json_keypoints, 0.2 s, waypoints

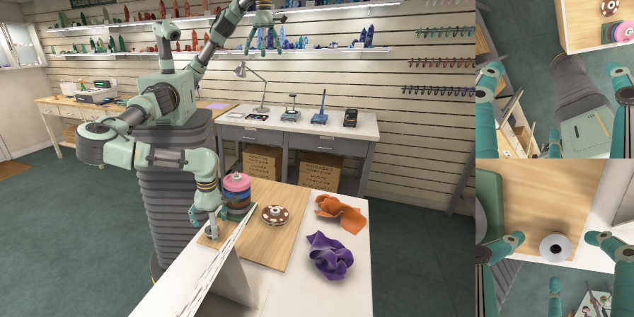R 282 -515 55, 1 0 -100, -63 -78 0, 92, tips 0 -54 147, 47 27 147, -46 27 147. L 452 -31 557, 0 0 -100, 0 -100 0, 142, tips 0 82 147, 71 -41 147, -71 -41 147. Base. Camera 439 -1125 604, -9 89 -44, 100 8 -3
{"right": {"points": [281.2, -515.2, 174.9, 317.1, -472.1, 55.1, 246.7, -558.5, 54.7], "thumb": [0.0, -54.0, 146.5], "index": [46.6, 26.8, 146.6], "middle": [-46.3, 26.8, 147.0]}, "left": {"points": [452.6, -31.0, 677.2, 452.4, -111.8, 557.1, 452.4, 50.3, 557.4], "thumb": [0.0, 82.0, 146.6], "index": [71.1, -41.0, 146.5], "middle": [-71.1, -41.0, 146.5]}, "base": [0.0, 0.0, 0.000]}

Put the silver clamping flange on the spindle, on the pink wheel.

{"right": {"points": [281.9, -517.3, 155.5, 310.8, -482.6, 35.7, 254.2, -552.1, 35.4], "thumb": [0.0, -41.8, 146.5], "index": [36.5, 20.7, 146.6], "middle": [-36.3, 20.8, 147.0]}, "left": {"points": [452.8, -30.9, 677.1, 452.7, -111.8, 557.0, 452.7, 50.3, 557.1]}}
